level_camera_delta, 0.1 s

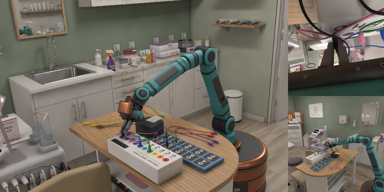R -139 638 1358, -42 57 -71, 86 0 -51, 11. Base. Camera 740, -2 32 95, 100 6 0

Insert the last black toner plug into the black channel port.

R500511499502500498489 B500500500
